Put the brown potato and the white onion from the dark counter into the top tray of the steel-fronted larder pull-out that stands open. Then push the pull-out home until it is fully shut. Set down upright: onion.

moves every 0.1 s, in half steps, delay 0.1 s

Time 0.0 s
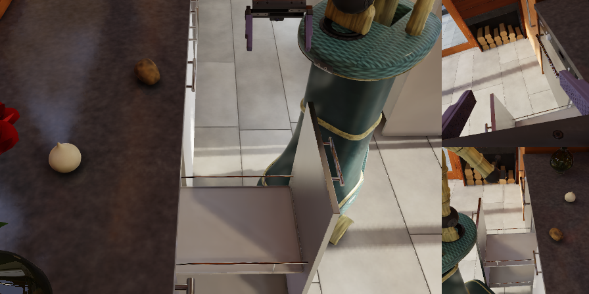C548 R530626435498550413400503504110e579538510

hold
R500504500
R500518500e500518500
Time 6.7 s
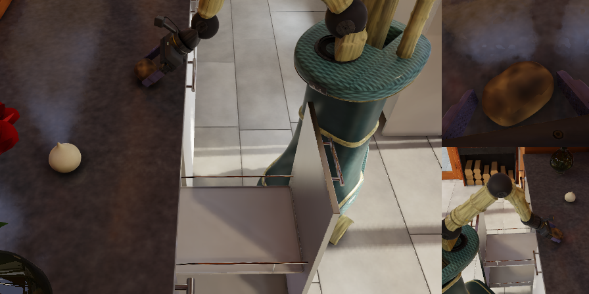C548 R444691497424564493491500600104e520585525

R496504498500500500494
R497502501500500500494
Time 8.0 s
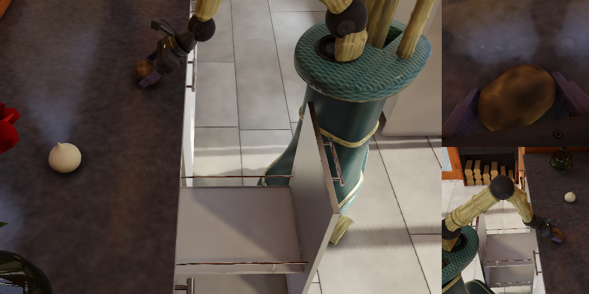C548 R442692497424564493491500600090e519587525

R524446478500510500500e546454451
R538438463500514500500
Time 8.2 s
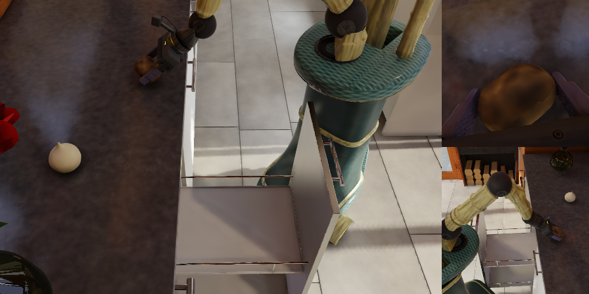C548 R444688496424564495494500600090e521584523

R553454443500516500500
R568476432500516500500
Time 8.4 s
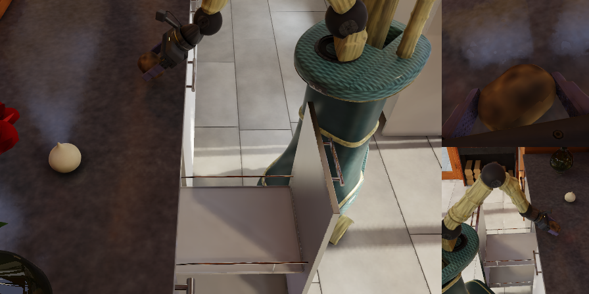C548 R448681491423564499499500600090e527579516

R573492426502516501500
R574498424502512501500
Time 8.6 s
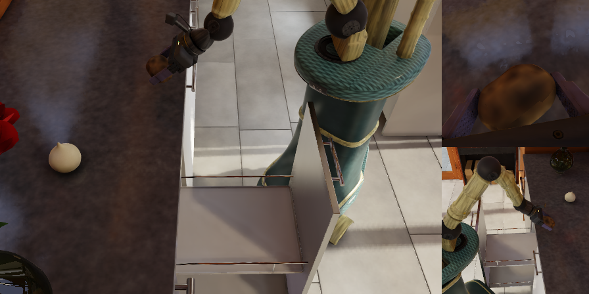C548 R454680485423564503504501600090e532576509

R575500421501500498500
R575500421501488498500
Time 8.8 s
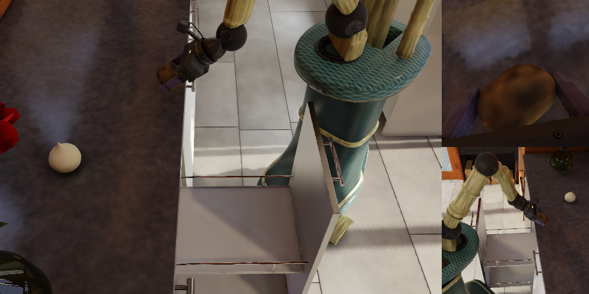C548 R464680475423564507509500600090e535575501

R573500422500484500500
R573500417498482499500
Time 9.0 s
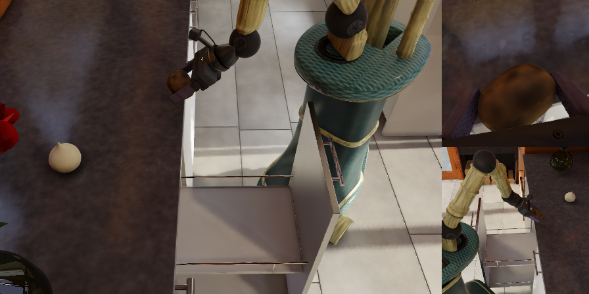C548 R472680466424564503503499600090e537574497

R573504417500480500500
R571510416500480500500
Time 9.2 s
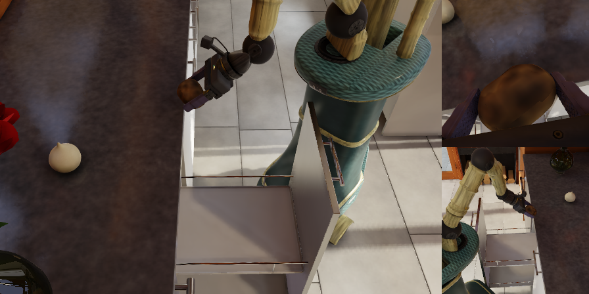C548 R480680457424564497497500600090e540573493

R564526415500478500500
R556542418500476500500
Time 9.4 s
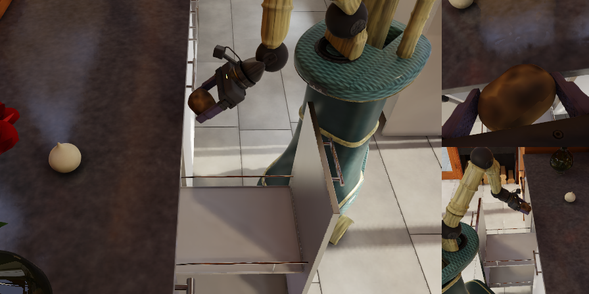C548 R487682448424564492489500599090e541574489

R539564428500482500500
R522580440498492499500
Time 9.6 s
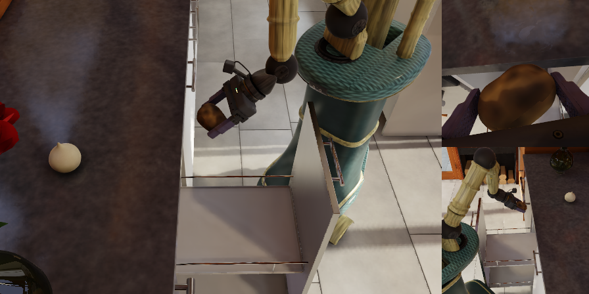C548 R493687439425564485481499598090e539577483

R504592453
R489598468500498500500
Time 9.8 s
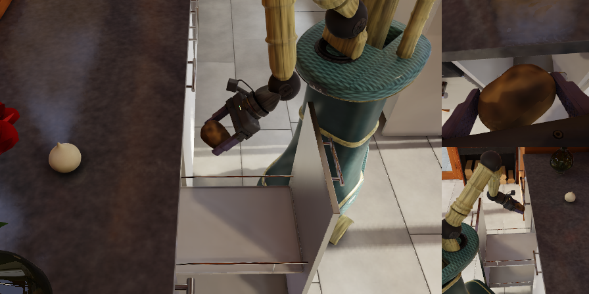C548 R494697433425564484479500598090e533585475

R479600479
R475600484
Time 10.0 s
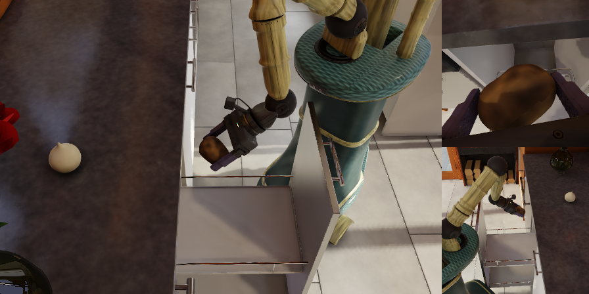C548 R492708430425564484478500598090e527595469

R474600485
R471600486e443610490
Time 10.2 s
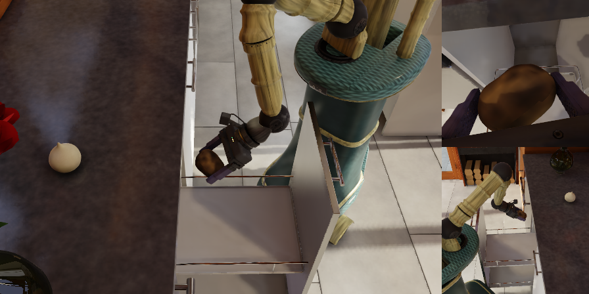C548 R490716428425564484478499598090e521606464

R471600486498498499500e440614505
R471600486e445616514
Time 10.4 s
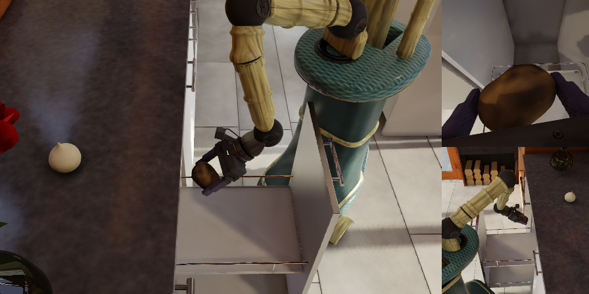C548 R486730426425564484478499598090e515618462

R471600486e461614508
R471600486
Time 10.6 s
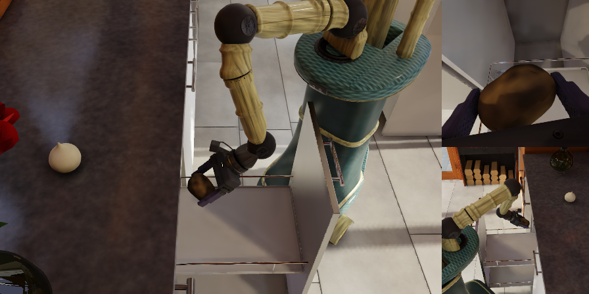C548 R483741425426565483478500597090e509630464

R471600486
R474600485
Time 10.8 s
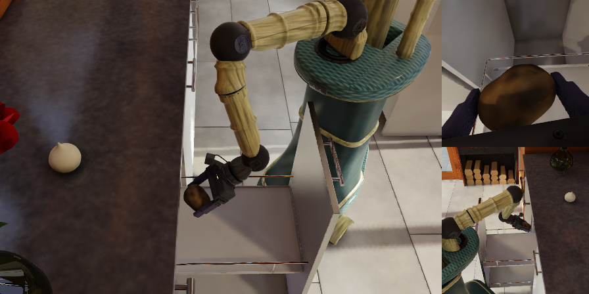C548 R480753423426564483477500597090e507642463

R478602490500498500500
R484600492
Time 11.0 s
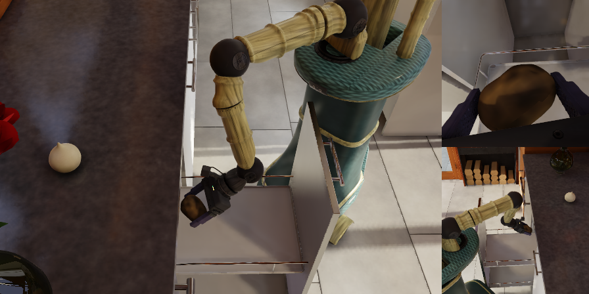C548 R478761422426565483477500597090e507653462

R489594495e515590492
R493586497e520582492
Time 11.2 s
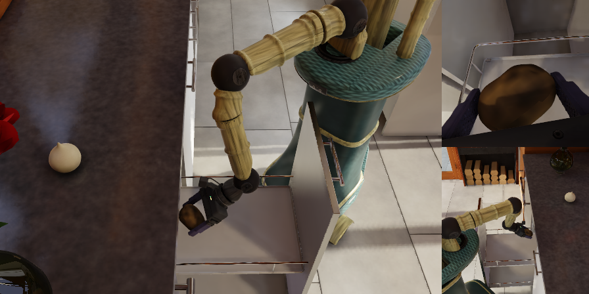C548 R476775421426564482477500597090e507663462

R496562498
R500538500
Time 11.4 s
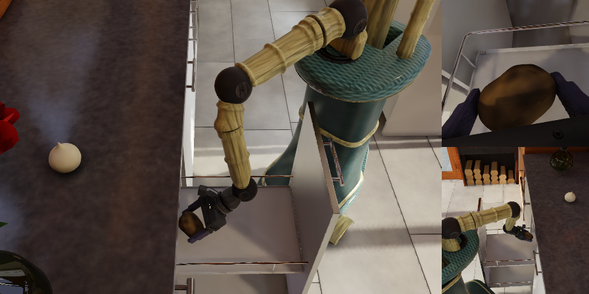C548 R475784421426564482477500597090e510673461

R500516500
hold
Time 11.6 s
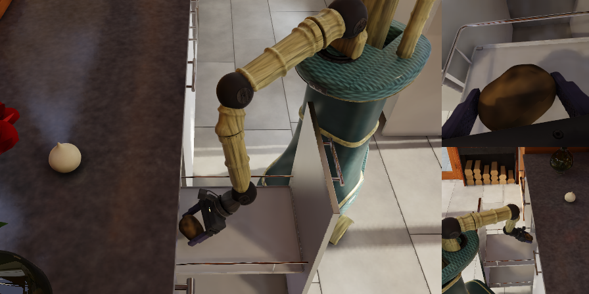C548 R475787421426564482476500597090e511677461

hold
hold
hold
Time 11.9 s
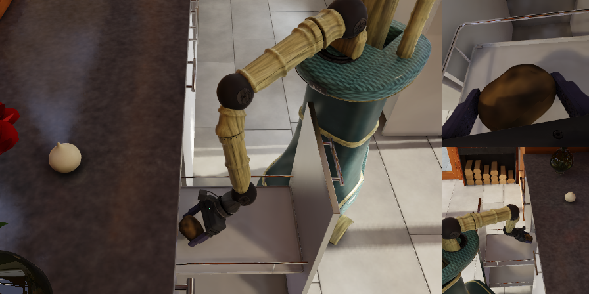C548 R475788420426564482476500597090e511678461

R500514500
R500532500
